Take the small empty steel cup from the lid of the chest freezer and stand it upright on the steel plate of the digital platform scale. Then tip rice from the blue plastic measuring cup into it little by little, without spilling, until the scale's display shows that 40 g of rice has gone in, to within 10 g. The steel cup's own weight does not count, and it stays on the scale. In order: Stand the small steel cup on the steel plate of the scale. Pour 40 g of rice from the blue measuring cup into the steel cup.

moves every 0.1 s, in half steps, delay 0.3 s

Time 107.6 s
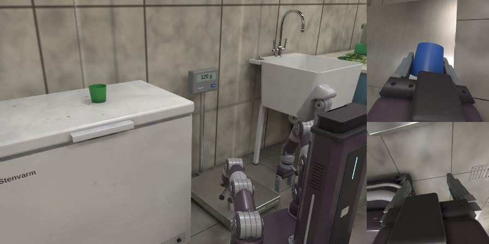C521 R642741631499600500582501557094e642633584 L586771665545570556552530420070e562683583

L502502499492500510500
L504504499486500522500
L503504500487500524500
L501502502491500521500
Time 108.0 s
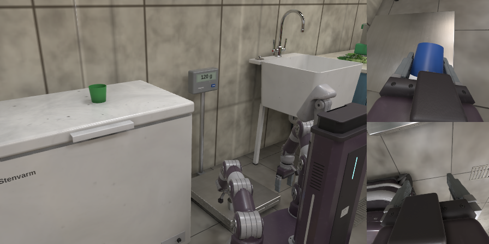C521 R642741631499600500582501557094e642633584 L585770665552560560556530422070e559685583

hold
hold
L500496500500500500500
hold
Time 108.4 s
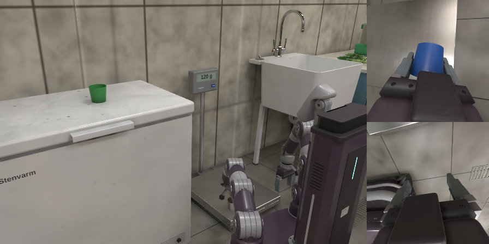C521 R642741631499600500582501557094e642633584 L586772665541573554551531419070e563682583

hold
L500496497506500488500
L499492496511500478500
L496490498516500474500
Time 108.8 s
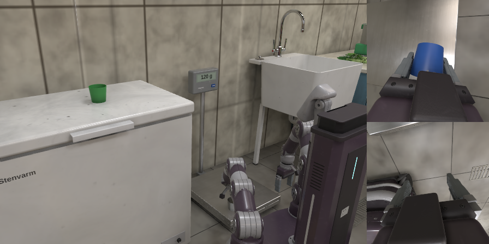C521 R642741631499600500582501557094e642633584 L586772665540574554550531419070e563682583

L494492499514500475500
L497494500510500486500
L500496500502500496500
L503500500492500510500
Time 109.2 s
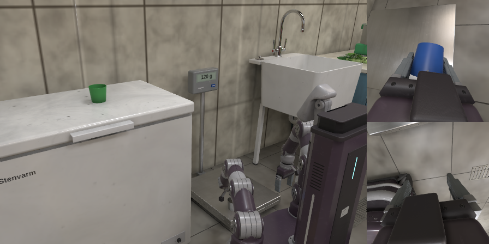C521 R642741631499600500582501557094e642633584 L585771664549564559554530422070e560684583

L503504500487500524500
L503504500488500525500
L500502500489500520500
hold
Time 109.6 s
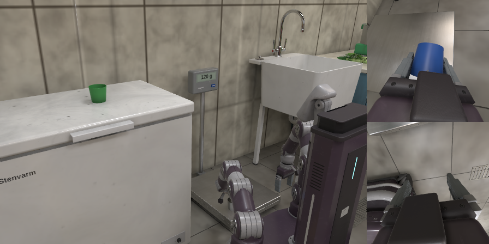C521 R642741631499600500582501557094e642633584 L585771665551562559555529422070e559685583

L500498500498500504500
hold
hold
hold
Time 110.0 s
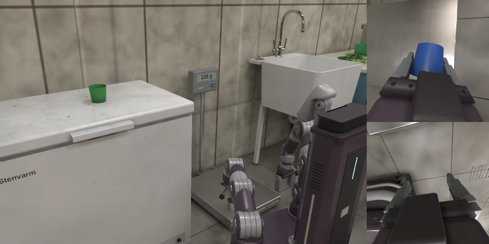C521 R642741631499600500582501557094e642633584 L585771665542573554551531420070e563682583

hold
L502494499506502488500
L502492499514502478500
L499490498516502474500
